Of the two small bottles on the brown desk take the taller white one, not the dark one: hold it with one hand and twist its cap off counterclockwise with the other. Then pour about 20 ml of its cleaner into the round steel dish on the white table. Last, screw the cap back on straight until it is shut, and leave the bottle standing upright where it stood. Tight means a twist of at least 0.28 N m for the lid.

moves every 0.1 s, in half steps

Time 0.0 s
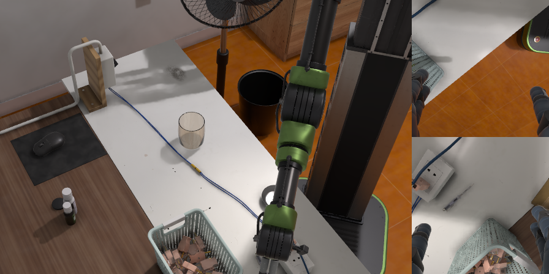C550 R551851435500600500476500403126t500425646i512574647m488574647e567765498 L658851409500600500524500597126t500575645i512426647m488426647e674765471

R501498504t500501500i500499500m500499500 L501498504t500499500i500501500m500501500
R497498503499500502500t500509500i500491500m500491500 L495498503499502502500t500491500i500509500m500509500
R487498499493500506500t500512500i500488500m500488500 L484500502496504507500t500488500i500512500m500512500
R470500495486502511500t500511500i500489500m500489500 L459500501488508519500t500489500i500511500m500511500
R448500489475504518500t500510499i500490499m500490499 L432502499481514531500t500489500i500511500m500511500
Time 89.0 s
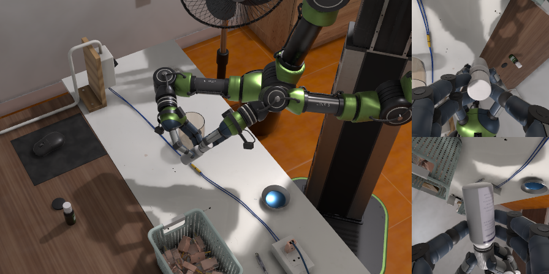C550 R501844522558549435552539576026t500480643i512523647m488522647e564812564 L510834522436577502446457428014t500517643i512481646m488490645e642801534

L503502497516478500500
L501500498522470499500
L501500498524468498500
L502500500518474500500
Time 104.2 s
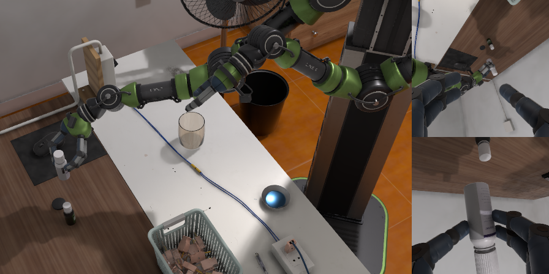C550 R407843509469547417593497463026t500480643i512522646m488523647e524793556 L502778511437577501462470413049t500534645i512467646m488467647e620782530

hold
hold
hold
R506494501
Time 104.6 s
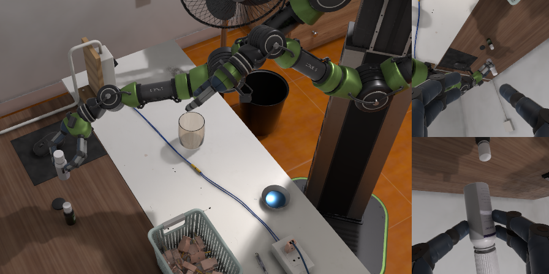C550 R407843509469547417593497463026t500480643i512521646m488523647e524793556 L502778511436577501462470413049t500534645i512467646m488467647e620782530

hold
hold
hold
R504494501
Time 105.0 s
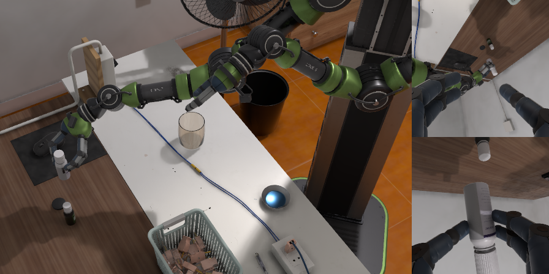C550 R407843509469547417593497463026t500480643i512521646m488523647e524793556 L502778511437577501462470413049t500534645i512467646m488467647e620782531

hold
hold
hold
hold
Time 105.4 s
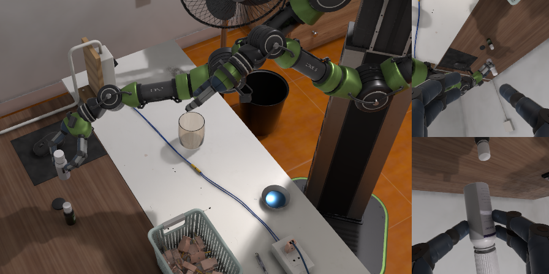C550 R407843509469547417593497463026t500480643i512521646m488523647e524793556 L502778511437577501462470413049t500534645i512467646m488467647e620782531

hold
R504496501t500525489m500474489
R504504501e496506499 L505506503e498506500
R504518501e496518499 L505518503e498518500
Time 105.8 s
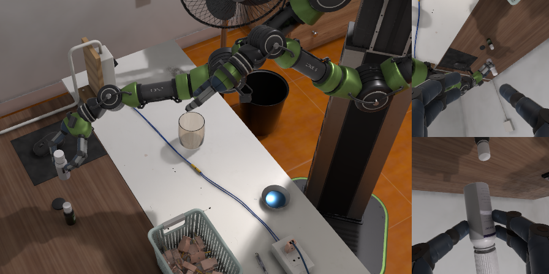C550 R407843509469547417593497463026t500480643i512521646m488522647e524793556 L502778511436577501462470413049t500534645i512467646m488467647e620782531

R504534501e496536499 L504536501e498536500
R502550501e494546499 L502552501e498548500
R502562501e492550500 L502566501e500558500
R502566501e492552500 L502568501e500560500
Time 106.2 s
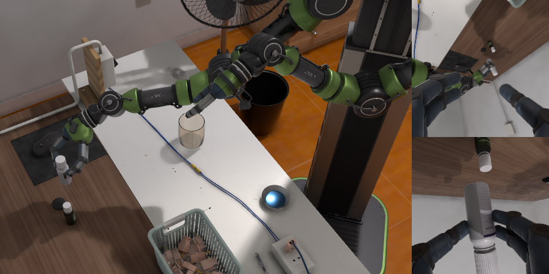C550 R407851509469547417593497463026t500480643i512521646m488522647e524800556 L502786511437577501462470413049t500534645i512467646m488467647e620789531

R502564501e494554499 L502566501e500560500
R505558503e496556499 L504560501e498558500
R505554503e496556499 L504558501e498556500
R505552503e496554499 L504556501e498554500
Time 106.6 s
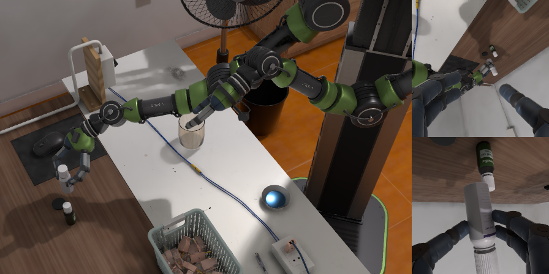C550 R407861509469547417593497463026t500480643i512521646m488522647e524809556 L502796511437577501462470413049t500534645i512467646m488467647e620799531

R504552501e496554499 L502554501e498554500
R502554501e496554499 L502556501e496554501
R502556501e496556499 L503558503e498556500
R502554501e496556499 L503558503e498556500
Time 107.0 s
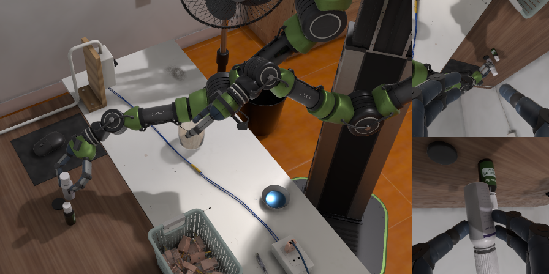C550 R407871509469547417593497463026t500480643i512521646m488522647e524818556 L502805511436577501462470413049t500534645i512467646m488467647e620808531

R504554501e496556499 L503556503e498556500
R504548501e500556500 L504550501e496552501
R504538501e502556500 L504538501e494546499
Re500538500 L504522501
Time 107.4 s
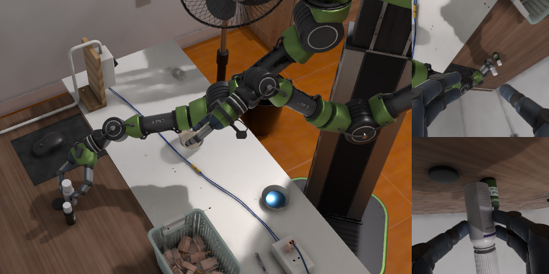C550 R407879509469547417593497463026t500480643i512521646m488522647e524828556 L502814511437577501462470413049t500534645i512467646m488467647e620817531

hold
L502502501
hold
hold
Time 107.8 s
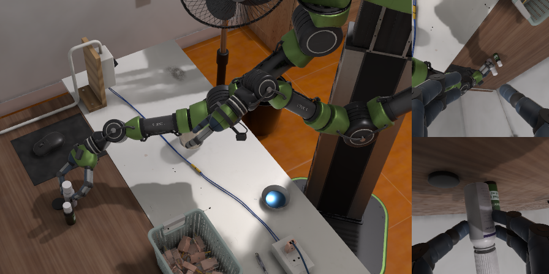C550 R407880509469547417593497463026t500480643i512521646m488522647e524831556 L502815511436577501462470413049t500534645i512467646m488467647e620819531

Rt500524490
hold
hold
hold
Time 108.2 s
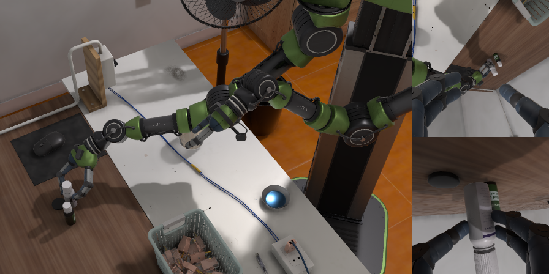C550 R407881509469547417593497463026t500479644i512521646m488522647e524831556 L502815511436577501462470413049t500534645i512467646m488467647e620820531

hold
hold
hold
hold
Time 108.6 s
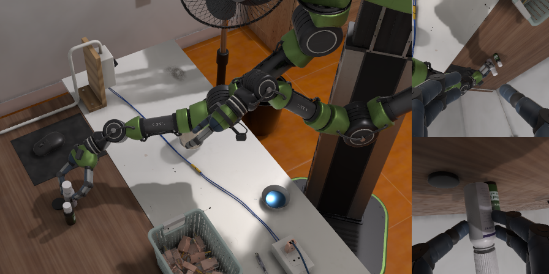C550 R407880509469547417593497463026t500479644i512521646m488522647e524831556 L502815511437577501462470413049t500534645i512467646m488467647e620820531

hold
hold
hold
hold
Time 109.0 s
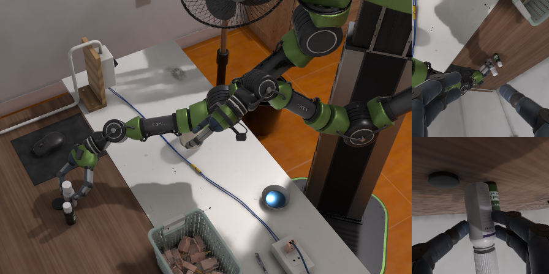C550 R407880509469547417593497463026t500479644i512521646m488522647e524831556 L502816511437577501462470413049t500534645i512467646m488467647e620820531

hold
hold
hold
hold
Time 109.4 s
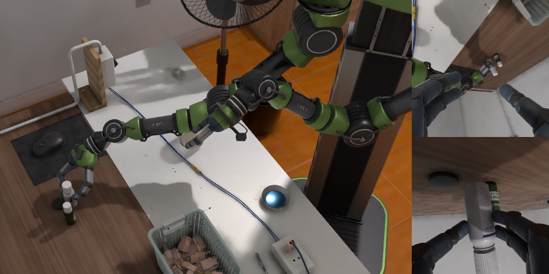C550 R407881509469547417593497463026t500479644i512521646m488522647e524831556 L502816511437577501462470413049t500534645i512467646m488467647e620820531

hold
hold
hold
hold
